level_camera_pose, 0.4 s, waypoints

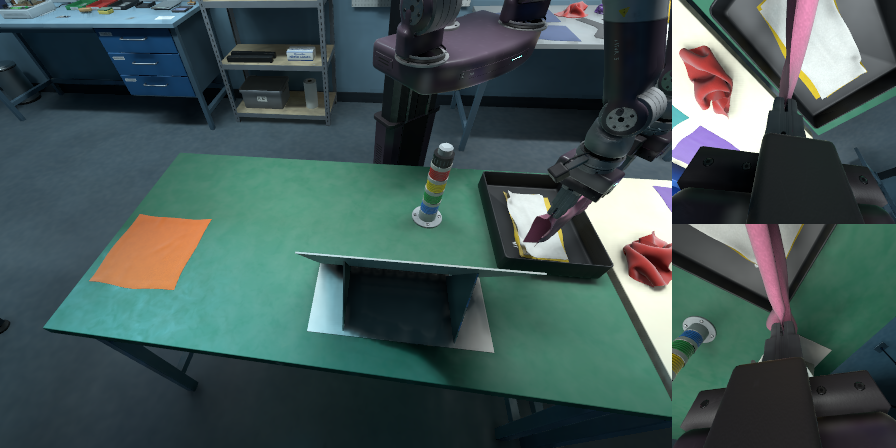R 455 486 441, 0 100 -1, 53 -1 -85, 2. L 628 488 553, 0 100 -1, -53 1 85, 2. Base. Camera 1503, -3 76 65, 100 4 0
R614622360500600499553499415002 L657622388500600499447501585002 B500500500

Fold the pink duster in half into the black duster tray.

R613622360500600499553499415001 L657622388501600500447501585002
